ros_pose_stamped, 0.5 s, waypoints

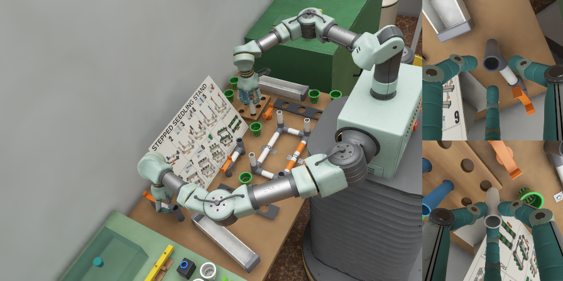R 567 -129 129, 0 0 -100, -38 92 0, 16, tips 0 -16 146, 14 8 146, -14 8 146. L 592 432 118, 0 0 -100, 9 100 0, 46, tips 0 31 147, 26 -15 147, -27 -15 147. Base. Camera -142 870 1329, 47 -46 -75, -83 -52 -20
right_pose: {position: {x: 0.5666, y: -0.1292, z: 0.1285}, orientation: {x: -0.195, y: 0.981, z: -0.001, w: 0.001}}
right_gripper: {position: 0.0161}
right_thumb: {thumb_x: 0.0000, thumb_y: -0.0155, thumb_z: 0.1460}
right_index: {index_x: 0.0140, index_y: 0.0079, index_z: 0.1460}
right_middle: {middle_x: -0.0142, middle_y: 0.0084, middle_z: 0.1459}
left_pose: {position: {x: 0.5922, y: 0.4323, z: 0.1182}, orientation: {x: -0.047, y: -0.999, z: 0.000, w: 0.002}}
left_gripper: {position: 0.0456}
left_thumb: {thumb_x: 0.0000, thumb_y: 0.0314, thumb_z: 0.1469}
left_index: {index_x: 0.0264, index_y: -0.0151, index_z: 0.1468}
left_middle: {middle_x: -0.0267, middle_y: -0.0152, middle_z: 0.1468}
base: {forward: 0.0000, left: 0.0000, turn_left: 0.000}

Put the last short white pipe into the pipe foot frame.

right_pose: {position: {x: 0.4146, y: 0.0192, z: 0.1702}, orientation: {x: -0.311, y: 0.950, z: -0.002, w: -0.002}}
right_gripper: {position: 0.0016}
right_thumb: {thumb_x: 0.0000, thumb_y: -0.0019, thumb_z: 0.1392}
right_index: {index_x: -0.0027, index_y: -0.0020, index_z: 0.1359}
right_middle: {middle_x: 0.0024, middle_y: -0.0017, middle_z: 0.1358}
left_pose: {position: {x: 0.5921, y: 0.4325, z: 0.1181}, orientation: {x: -0.047, y: -0.999, z: 0.000, w: 0.002}}
left_gripper: {position: 0.0463}
left_index: {index_x: 0.0274, index_y: -0.0153, index_z: 0.1468}
left_middle: {middle_x: -0.0272, middle_y: -0.0154, middle_z: 0.1469}
